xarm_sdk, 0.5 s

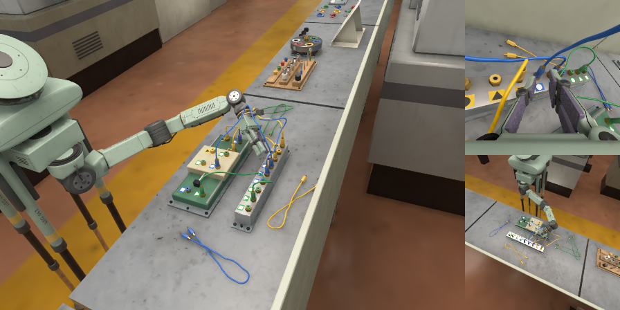R 799 409 120, 67 -54 -50, -34 -83 43, 24. Base. Camera 1173 -489 893, -38 67 -63, 90 43 -9
arm.set_servo_cartesian([799.0, 409.4, 119.7, 139.3, -48.3, 10.2])
arm.set_gripper_position(170)
base.move(0.0, 0.0, 0.0)

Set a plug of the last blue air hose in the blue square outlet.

arm.set_servo_cartesian([798.6, 411.3, 120.7, 131.1, -40.1, 18.6])
base.move(0.1, 0.0, 0.0)
